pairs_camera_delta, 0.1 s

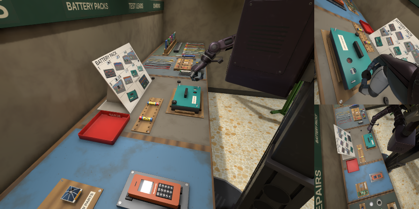R 236 -143 914, 1 84 54, -95 18 -26, 11, tips 14 23 91, 15 54 92, 5 38 53, -8 36 47, -18 35 43. Base. Camera 1266, -1 -84 -54

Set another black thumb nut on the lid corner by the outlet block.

position x=+14 y=+8 z=+1 rotation rx=-0.1 ry=-2.3 rz=-1.5 grip=-11 thumb thumb_x=+0 thumb_y=+8 thumb_z=-4 index index_x=+2 index_y=-12 index_z=-5 middle middle_x=+0 middle_y=+0 middle_z=+0 ring ring_x=+0 ring_y=+0 ring_z=+0 little little_x=+0 little_y=+0 little_z=+0 | base forward=+0 left=+0 turn_left=+0.0
